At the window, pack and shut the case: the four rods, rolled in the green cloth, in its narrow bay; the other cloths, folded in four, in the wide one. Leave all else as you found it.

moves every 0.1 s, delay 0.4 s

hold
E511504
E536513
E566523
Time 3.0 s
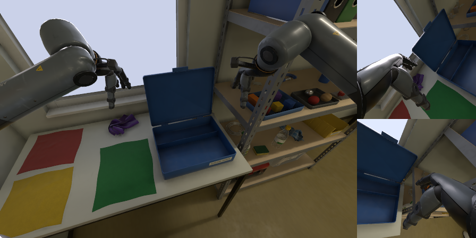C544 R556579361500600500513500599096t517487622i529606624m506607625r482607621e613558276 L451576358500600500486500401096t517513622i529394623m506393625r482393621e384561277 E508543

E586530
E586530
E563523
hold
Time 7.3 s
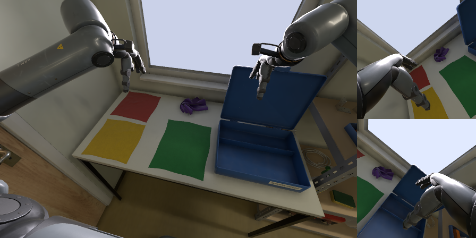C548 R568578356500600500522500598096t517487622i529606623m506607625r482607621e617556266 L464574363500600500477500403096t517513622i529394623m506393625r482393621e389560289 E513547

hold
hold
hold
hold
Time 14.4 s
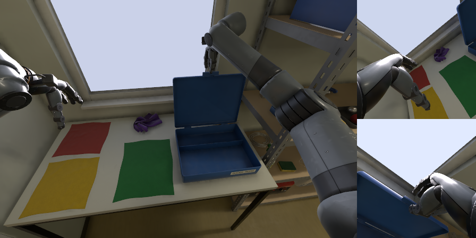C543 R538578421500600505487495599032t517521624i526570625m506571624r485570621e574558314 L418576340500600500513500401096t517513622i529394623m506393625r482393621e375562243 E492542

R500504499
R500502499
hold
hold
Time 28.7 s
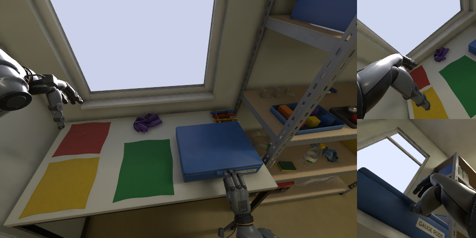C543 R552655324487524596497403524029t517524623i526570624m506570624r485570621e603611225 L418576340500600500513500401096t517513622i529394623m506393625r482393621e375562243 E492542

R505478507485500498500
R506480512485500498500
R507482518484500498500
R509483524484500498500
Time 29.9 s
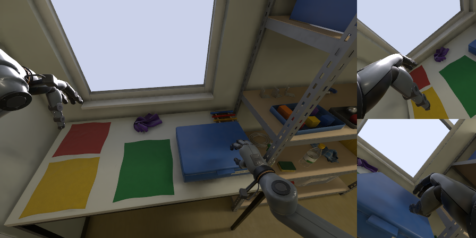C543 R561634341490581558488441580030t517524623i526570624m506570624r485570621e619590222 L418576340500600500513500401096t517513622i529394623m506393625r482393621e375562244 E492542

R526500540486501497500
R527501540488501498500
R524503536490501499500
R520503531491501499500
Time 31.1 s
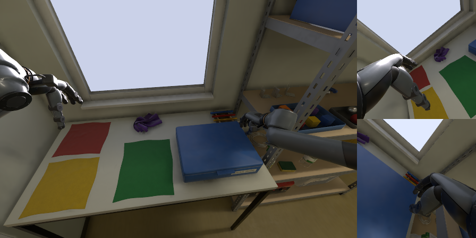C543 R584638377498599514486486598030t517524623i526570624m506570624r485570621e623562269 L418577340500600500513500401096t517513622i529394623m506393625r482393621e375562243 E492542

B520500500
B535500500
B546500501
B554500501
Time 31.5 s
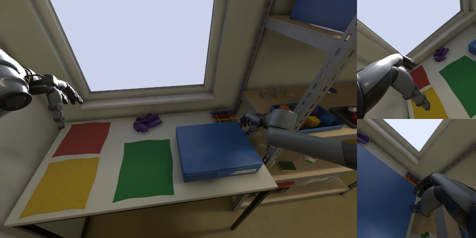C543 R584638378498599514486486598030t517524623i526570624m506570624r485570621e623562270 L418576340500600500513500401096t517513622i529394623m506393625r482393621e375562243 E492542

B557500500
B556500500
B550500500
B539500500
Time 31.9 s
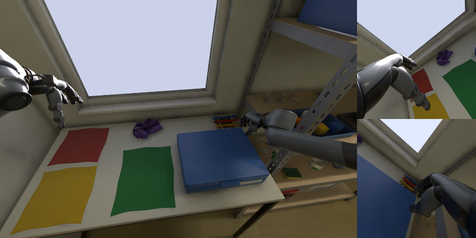C543 R584638378498599514486486598030t517524623i526570624m506570624r485570621e623562267 L418576340500600500513500401096t517513622i529394623m506393625r482393621e375562241 E492542

B526500500
hold
hold
hold
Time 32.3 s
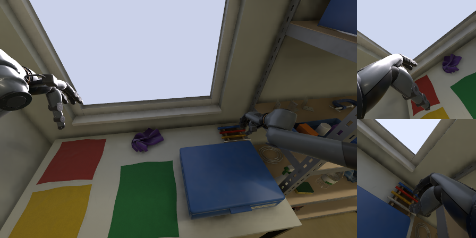C543 R584638377498599514486486598030t517524623i526570624m506570624r485570621e623562267 L418577339500600500513500401096t517513622i529394623m506393625r482393621e375562240 E492542

hold
hold
hold
hold
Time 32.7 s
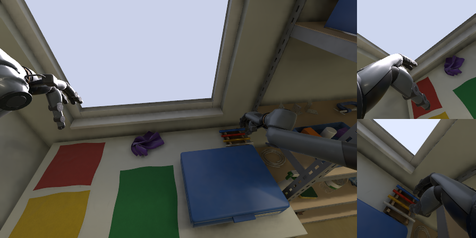C543 R584638377498599514486486598030t517524623i526570624m506570624r485570621e623562270 L418577340500600500513500401096t517513622i529394623m506393625r482393621e375562243 E492542

hold
hold
R500501504t500504500i500496500m500496500r500496500
R499504511499500500500i500499500m500499500
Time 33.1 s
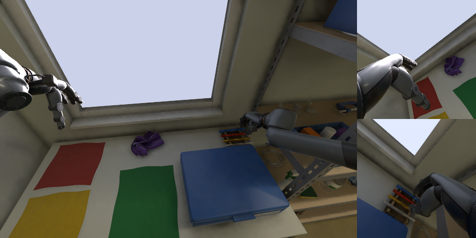C543 R584638377498599514486486598030t517524623i526570624m506570624r485570621e623562269 L418577340500600500513500401096t517513622i529394623m506393625r482393621e375562243 E492542

R498508518497501500500t500502500m500499500r500499500
R498510523497501500500t500501500i500500501r500499500
R498513526497501499500t500504499i500497500m500498500
R497515527497501499500t500499500i500501500m500500501
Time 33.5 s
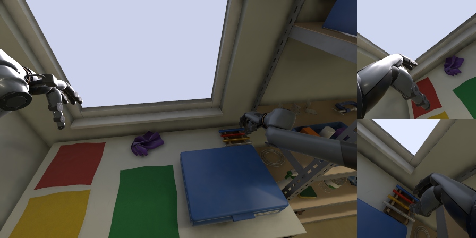C543 R584638379498599514486486598026t517525623i525568624m506569624r485568621e622563270 L418576340500600500513500401096t517513622i529394623m506393625r482393621e375562244 E492542

R496519527496500499500t500504499i500498499m500499500
R497521527496500499500t500499501i500499500m500498500
R497523526497500499500t500502500i500497500m500499500
R498525522498501500500t500504499i500496499m500498499
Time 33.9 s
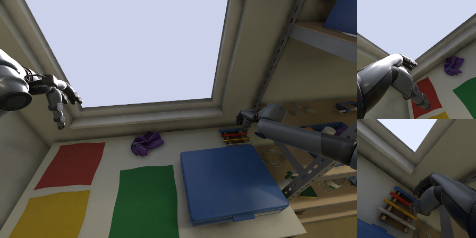C543 R583643389499600509487491599022t517529623i525567625m506568624r486567621e618568278 L418576340500600500513500401096t517513622i529394623m506393625r482393621e375562243 E492542

R498524518498501500500t500499500i500501500m500499500
R499522514498500499500i500501500
R499516510i500502501
R500512506
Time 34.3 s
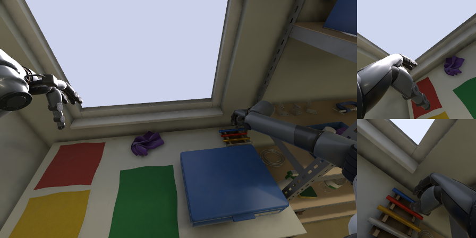C543 R581653400499600503487497599020t517529623i525565625m506567625r486567621e607575290 L418577340500600500513500401096t517513622i529394623m506393625r482393621e375562243 E492542

R500506503
hold
hold
hold
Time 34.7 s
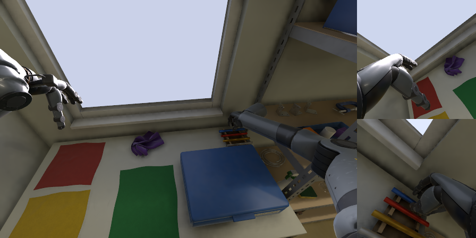C543 R581661405500600500487500599021t517528623i525566625m506566625r486567621e597581297 L418577340500600500513500401096t517513622i529394623m506393625r482393621e375562243 E492542

hold
hold
R501502500499500500500
R501504501
R500505501
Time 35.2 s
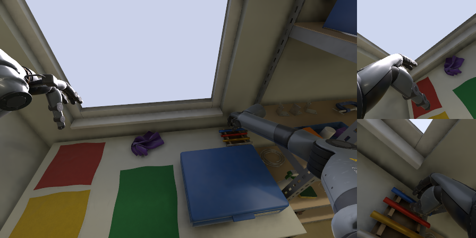C543 R581662406500600501487499599021t517528623i525566625m506566625r486567621e595582298 L418576340500600500513500401096t517513622i529394623m506393625r482393621e375562243 E492542

R499505500
R500505500
R500506501
R500506501
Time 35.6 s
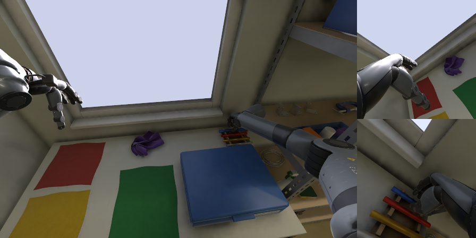C543 R581663406500600500487500599021t517528623i525566625m506566625r486567621e594582299 L418576340500600500513500401096t517513622i529394623m506393625r482393621e375562243 E492542

R500505501
R500505500
R500505500500501500500
R500506500
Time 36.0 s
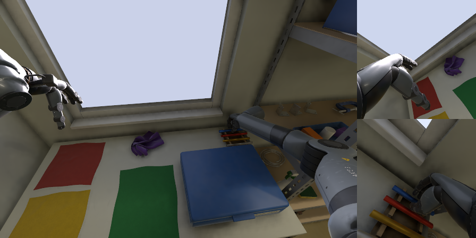C543 R581666406500600500487500599021t517528623i525566625m506566625r486567621e592583300 L418576340500600500513500401096t517513622i529394623m506393625r482393621e375562243 E492542

R500506500t500499500
R500504500
R500503500
hold
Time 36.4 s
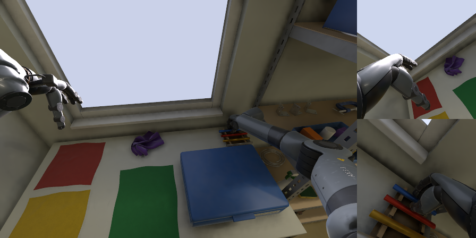C543 R581668406500600500488500599021t517528623i525566625m506566625r486567621e590585300 L418576340500600500513500401096t517513622i529394623m506393625r482393621e375562243 E492542

Rt500497501
hold
Rt499497501
hold
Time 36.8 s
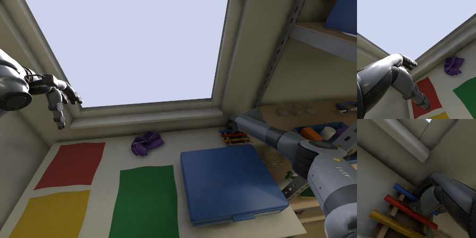C543 R581670406500600500488500599020t517529623i525566625m506566625r486567621e589586301 L418577340500600500513500401096t517513622i529394623m506393625r482393621e375562243 E492542

Rt500501500i500497500m500498500r500499500
Rt500505500i499494500m500495500r500496500
Rt500505500m500495500
Rt500505500i499494500m500495500r500496500
Rt500505500i500499500m500500499r500496500
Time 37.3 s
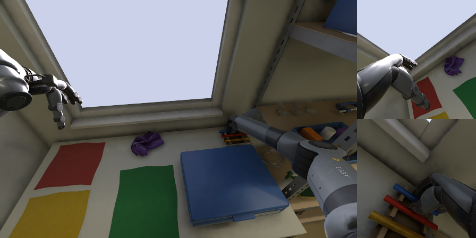C543 R581670406500600500488500599021t517528624i525566625m506566625r486567621e588586301 L418577340500600500513500401096t517513622i529394623m506393625r482393621e375562243 E492542

Rt501507498i500495498m500498499r501492500
Rt502514495i499491497m500496498r501494500
Rt502521492i499487495m500493498r500497499
Rr500496499
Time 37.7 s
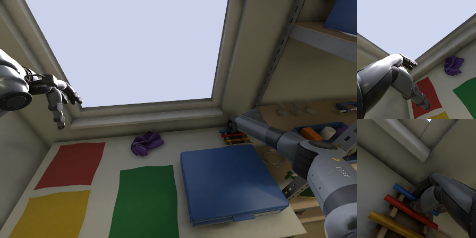C543 R581670406500600500488500599013t517532624i525561625m506562625r486562621e588586301 L418576340500600500513500401096t517513622i529394623m506393625r482393621e375562243 E492542

Rt502521492
Rr500497499
Rr500496498
hold
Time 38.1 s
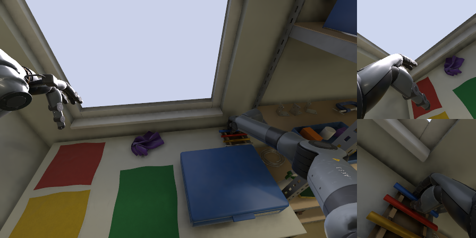C543 R581670406500600500487500599010t517533623i525560625m506560624r486560621e588586301 L418576340500600500513500401096t517513622i529394623m506393625r482393621e375562243 E492542

hold
R500497500
R500494500
R501491499
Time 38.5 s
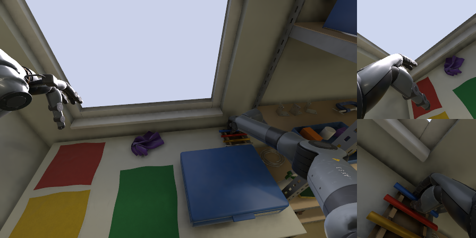C543 R581670406500600500488500599010t517533623i525560625m506560624r486560621e588586301 L418576340500600500513500401096t517513622i529394623m506393625r482393621e375562243 E492542

R501489499
R500488499
R499488499
R500490499e507492500
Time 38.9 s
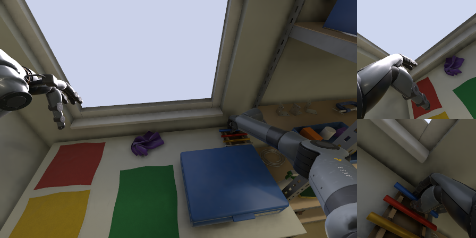C543 R581669406500600500488500599010t517534623i525560625m506560624r486559621e589585300 L418577340500600500513500401096t517513622i529394623m506393625r482393621e375562243 E492542

R500493499
hold
hold
hold
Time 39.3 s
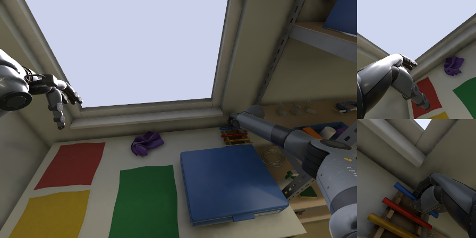C543 R581664406500600500488500599010t517534623i525560625m506560624r486559621e593583299 L418576340500600500513500401096t517513622i529394623m506393625r482393621e375562243 E492542

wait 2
R499493496
R497485493501500500500
R496476488503500500500
R493471482504500501500
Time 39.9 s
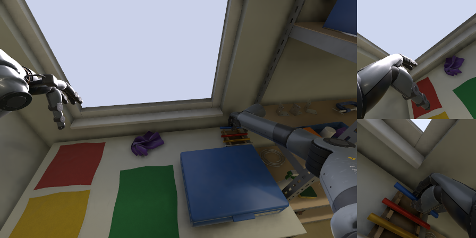C543 R581663406500600500488500599010t517534623i525560625m506560624r486559621e594581299 L418577340500600500513500401096t517513622i529394623m506393625r482393621e375562243 E492542

R487470475504500501500
R480475469503500501500
R473483466
R468491465
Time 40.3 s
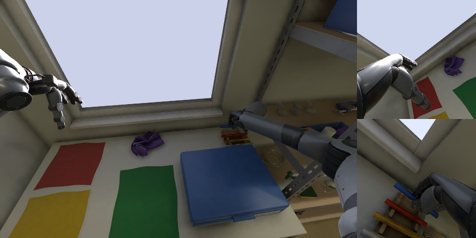C543 R579655402500600503488497599010t517534623i525560625m506560624r486559621e601579295 L418577340500600500513500401096t517513622i529394623m506393625r482393621e375562243 E492542

R464496465
R462497466e506500491
R462497468
R461498468
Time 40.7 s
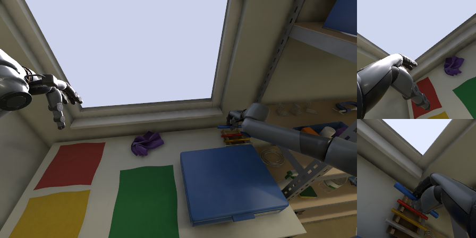C543 R572647391499600507488493599010t517534623i525560625m506560624r486559621e612574285 L418576340500600500513500401096t517513622i529394623m506393625r482393621e375562243 E492542

R460499468
R461499470
R461500470
R460499470t501520493e492512505
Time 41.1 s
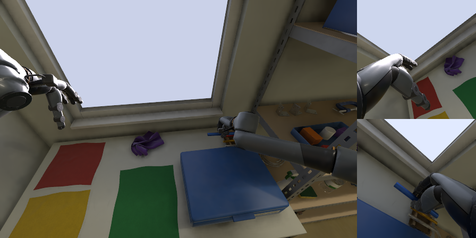C543 R554645375499600507488493599010t517534623i525560625m506560624r486559621e615575280 L418577340500600500513500401096t517513622i529394623m506393625r482393621e375562243 E492542

R460499469e489513507
R461500469e487516507
R461501469
R461500470
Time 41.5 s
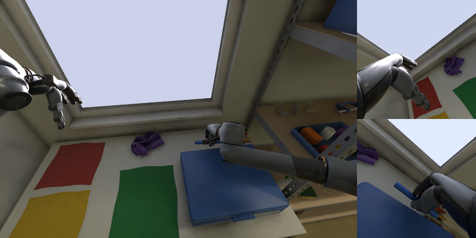C543 R537644361499600507488493599010t517534623i525560625m506560624r486559621e613580280 L418576340500600500513500401096t517513622i529394623m506393625r482393621e375562243 E492542

R461501470
R460502470499500500500e475520510
R460504470e471520511
R460504471498500499500e469521510
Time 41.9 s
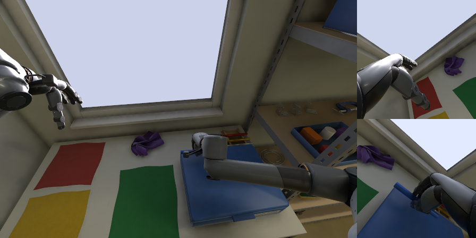C543 R520644348499600507488493599010t517533623i525560625m506560624r486559621e607587283 L418576340500600500513500401096t517513622i529394623m506393625r482393621e375562243 E492542

R460505471e466521508
R460506470498500500500e465519506
R461507470e464518504
R462508471498500500500e463517503
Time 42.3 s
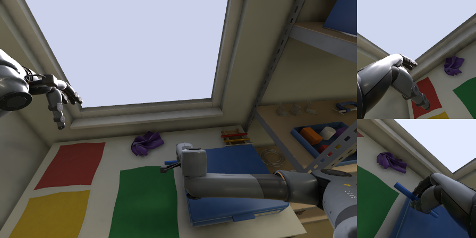C543 R505645337499600506488494599010t517533623i525560625m506560624r486559621e597597287 L418576340500600500513500401096t517513622i529394623m506393625r482393621e375562243 E492542

R462510470e462516500
R463513470498500500500e462515497
R467519471498500500500e466514494
R472525473e471513491
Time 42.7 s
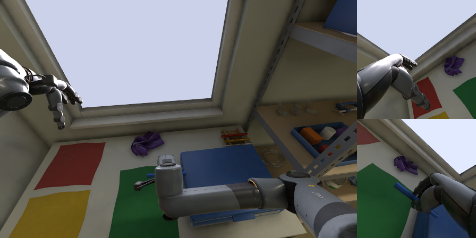C543 R486648323500600504489496599010t517533623i525560625m506560624r486559621e582605290 L418577340500600500513500401096t517513622i529394623m506393625r482393621e375562243 E492542

R479530479499500500500e479510490
R486530485e486508491
R492525490499500500500e492506493
R495518494e495504495
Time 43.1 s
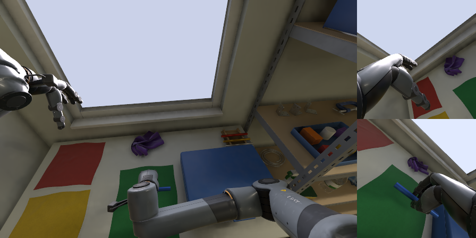C543 R471655310500600501489499599010t517533623i525560625m506560624r486559621e566612289 L418576340500600500513500401096t517513622i529394623m506393625r482393621e375562243 E492542

R498509497499500501500
hold
hold
hold
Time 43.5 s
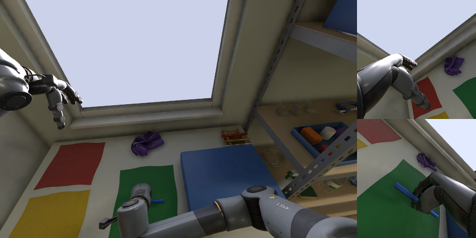C543 R465666304501600500489500599010t517533623i525560625m506560624r486559621e559616285 L418576340500600500513500401096t517513622i529394623m506393625r482393621e375562243 E492542

hold
hold
R500500500
R500501500
R500502500
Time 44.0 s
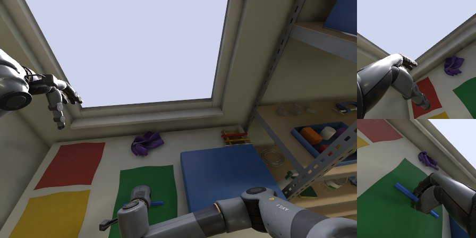C543 R465668303500600499489501599010t517533623i525560625m506560624r486559621e558616284 L418576340500600500513500401096t517513622i529394623m506393625r482393621e375562243 E492542

R500503500
R500504500
R500504500
R499504500
R499504500
R500504500
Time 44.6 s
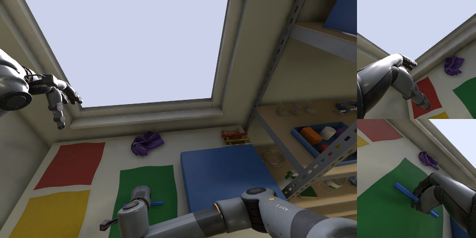C543 R464669303500600499489501599010t517533623i525560625m506560624r486559621e558616284 L418576340500600500513500401096t517513622i529394623m506393625r482393621e375562243 E492542

R500504501
R500503501
R500503500i499489496m500496499r500495498
R500502500t502521493i499487496m500494498r500497499
